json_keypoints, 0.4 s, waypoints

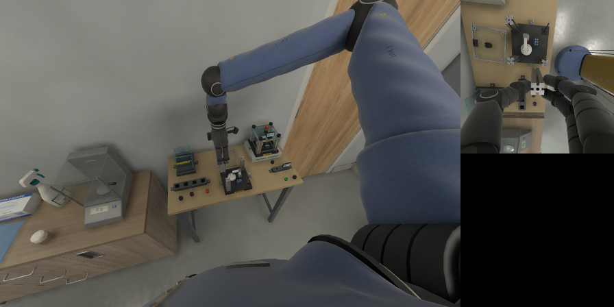R 615 -100 288, -5 0 -100, -100 0 5, 18, tips 0 -21 176, 15 20 178, -15 18 178. Base. Head -14 48. Camera 135 -25 858, 64 -16 -75, -25 -97 0
{"arm": {"points": [621.1, -100.9, 408.3, 634.0, -100.4, 287.5, 596.2, -100.5, 289.4], "thumb": [0.0, -21.4, 176.1], "index": [15.2, 19.7, 177.6], "middle": [-15.2, 18.2, 178.1]}, "base": [0.0, 0.0, 0.000], "head": [-0.250, 0.838]}

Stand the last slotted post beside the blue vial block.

{"arm": {"points": [594.9, -214.9, 419.7, 599.2, -215.3, 299.3, 575.9, -215.1, 300.7], "thumb": [0.0, -10.4, 172.1], "index": [15.2, 12.8, 175.1], "middle": [-15.2, 8.4, 174.9]}, "head": [-0.249, 0.838]}
